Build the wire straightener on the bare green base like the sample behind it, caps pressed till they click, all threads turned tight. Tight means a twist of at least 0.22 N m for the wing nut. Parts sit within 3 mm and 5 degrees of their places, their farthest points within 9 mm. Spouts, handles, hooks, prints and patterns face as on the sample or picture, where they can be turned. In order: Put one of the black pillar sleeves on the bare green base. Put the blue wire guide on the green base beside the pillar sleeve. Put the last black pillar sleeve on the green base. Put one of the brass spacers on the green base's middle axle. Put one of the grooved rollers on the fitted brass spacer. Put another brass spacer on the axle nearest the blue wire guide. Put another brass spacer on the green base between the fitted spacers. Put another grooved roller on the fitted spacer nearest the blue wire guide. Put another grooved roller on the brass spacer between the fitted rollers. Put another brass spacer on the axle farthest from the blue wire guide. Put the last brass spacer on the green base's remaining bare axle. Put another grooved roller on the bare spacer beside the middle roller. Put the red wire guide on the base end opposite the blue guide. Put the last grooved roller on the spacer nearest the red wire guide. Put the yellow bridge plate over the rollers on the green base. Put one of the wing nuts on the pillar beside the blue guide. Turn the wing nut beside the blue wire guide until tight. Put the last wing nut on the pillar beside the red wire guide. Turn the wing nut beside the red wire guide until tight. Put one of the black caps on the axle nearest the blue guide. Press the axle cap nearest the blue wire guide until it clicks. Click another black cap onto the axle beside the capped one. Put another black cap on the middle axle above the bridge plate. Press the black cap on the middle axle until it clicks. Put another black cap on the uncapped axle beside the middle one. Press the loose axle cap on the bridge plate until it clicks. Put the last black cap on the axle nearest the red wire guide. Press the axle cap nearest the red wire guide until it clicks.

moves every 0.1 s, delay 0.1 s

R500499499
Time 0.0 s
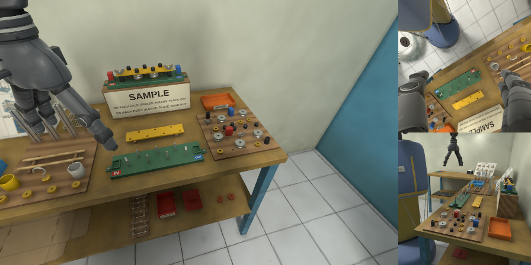C542 R440566321500600500407500536152t500408677i515590678m485590678e549457307

R500500499
Re500498503
R499499499e500496505
R499498499e500495505
hold
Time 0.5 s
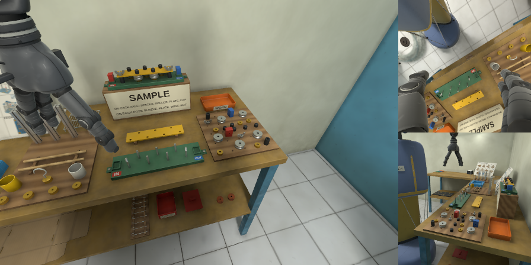C542 R440568321500600500407500536152t500408677i515590678m485590678e548458309

hold
hold
hold
hold
hold
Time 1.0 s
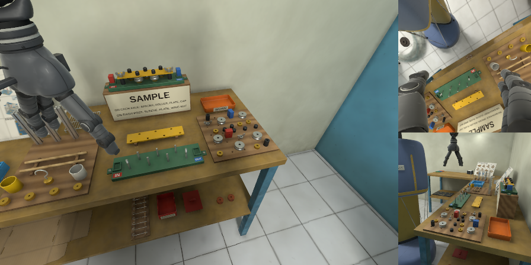C542 R440569321500600500407500536152t500408677i515590678m485590678e548458309

R501499499
R502499500 B500500502
R503499501500501500500 B500500504
R504499501 B500500506
R505499502500502500500 B500500507
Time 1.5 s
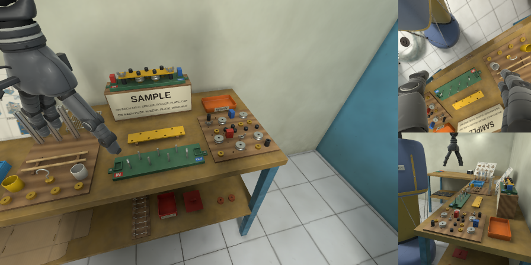C542 R441569321500600500407500537152t500408677i515590678m485590678e549458309

R506499502 B500500509
R507499503500502500500 B500500511
R509499503500503500500 B500500513
R510499504500503500500 B500500514
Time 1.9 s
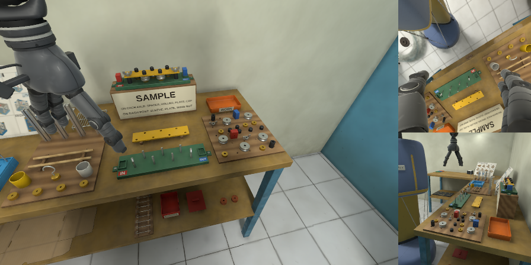C542 R444569323500600500408500540152t500408677i515590678m485590678e553459310

R511499505501503500500 B500500515
R512499506501503499500 B500500516
R513499505500504499500 B500500518
R514499505500504500500 B500500519
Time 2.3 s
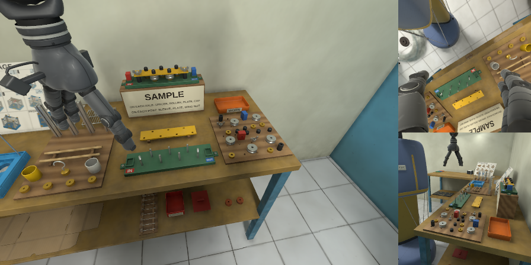C542 R449569326500600500411500545152t500408677i515590678m485590678e557459310

R515499506500504500500 B500500520
R517499506500504500500 B500500521
R517500506500504500500 B500500522
R517499506500505500500e516499499 B500500523
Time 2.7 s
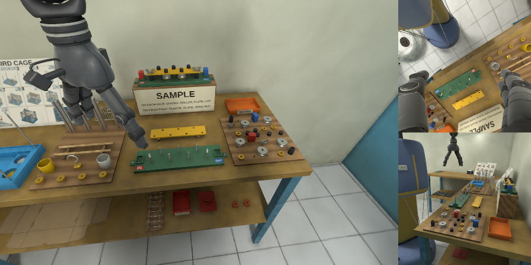C542 R457569329499600500413499550152t500408677i515590678m485590678e565460311

R517499506500505499500 B500500524
R518499505500504499500 B500500524
R519499506500505500500 B500500524
R519499506500505500500 B500500525
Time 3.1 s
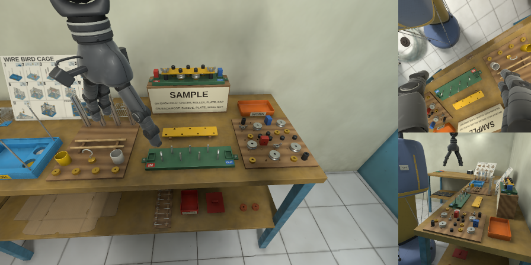C542 R466569332500600500418500557152t500408677i515590678m485590678e573460310

R520499505500505500500 B500500525
R519500504500505499500 B500500525
R519499504500505499500 B500500525
R518499504500505500500 B500500525
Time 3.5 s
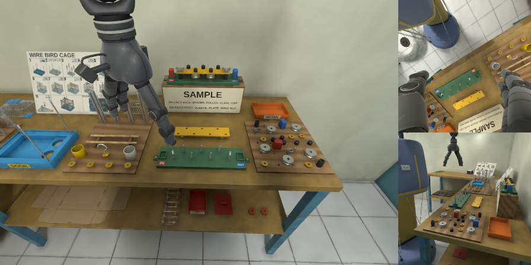C542 R473569334500600500422500562152t500408677i515590678m485590678e579461311

R518499503500505500500e519501496 B500500524
R519499503500505500500 B500500524
R518499502500504499500 B500500524
R518499502500504499500 B500500523
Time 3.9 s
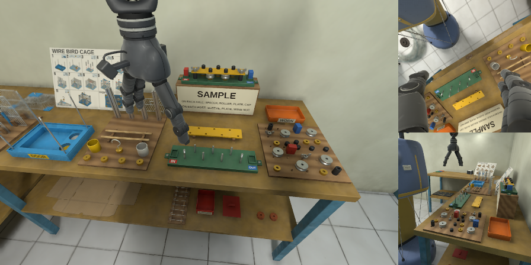C542 R483569336500600500427500568152t500408677i515590678m485590678e588461308

R516500502500504500500 B500500521
R516499501500504500500 B500500521
R516499501500504499500 B500500520
R514499500500504499500 B500500519
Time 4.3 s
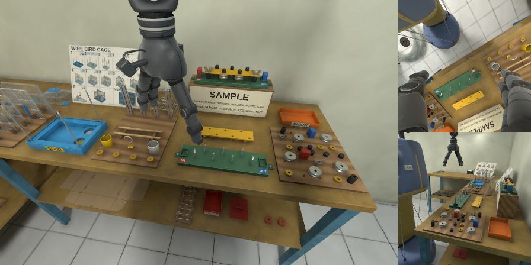C542 R490569336500600500431500572152t500408677i515590678m485590678e595462307

R512499500500504500500 B500500517
R511499500500503500500 B500500516
R511500500500503500500e510499496 B500500515
R509500500500503499500e509498495 B500500513
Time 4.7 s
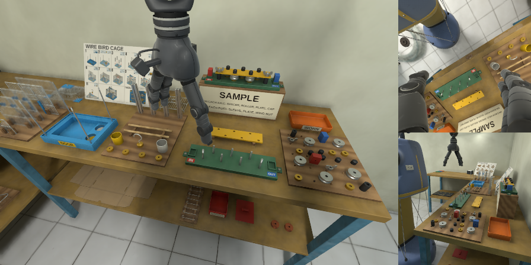C542 R495569337500600500435500576152t500408677i515590678m485590678e600463306

R508499500 B500500512
R507499500500502500500 B500500510
R505499500 B500500508
R504499499500501500500 B500500507
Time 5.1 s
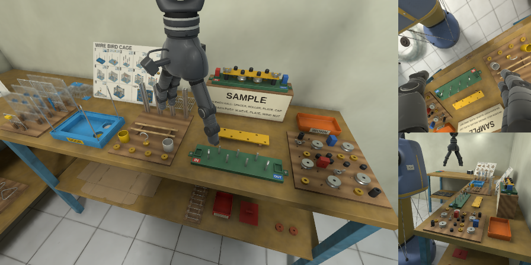C542 R499569337500600500436500577152t500408677i515590678m485590678e603463305

R503499499500501499500 B500500505
B500500503
hold
hold
